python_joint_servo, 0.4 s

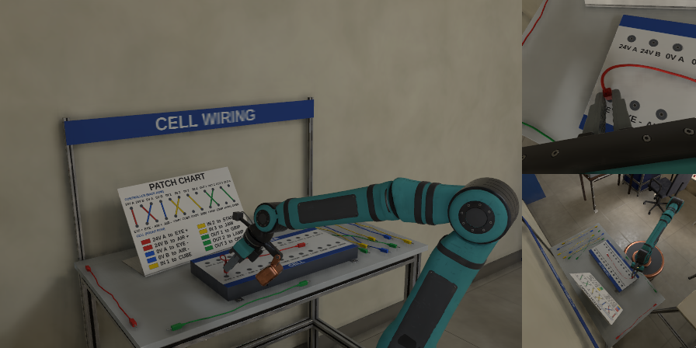R joints -18 -27 134 12 34 162, 480 161 81, 57 31 -76, 47 -88 0, 11. Camera -680 878 694, 79 -57 -24, -59 -81 -2
arm.servo_j([-0.308, -0.474, 2.343, 0.215, 0.591, 2.822])
arm.gripper.move(0.011)

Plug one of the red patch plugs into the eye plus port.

arm.servo_j([-0.310, -0.472, 2.351, 0.212, 0.583, 2.825])
arm.gripper.move(0.000)
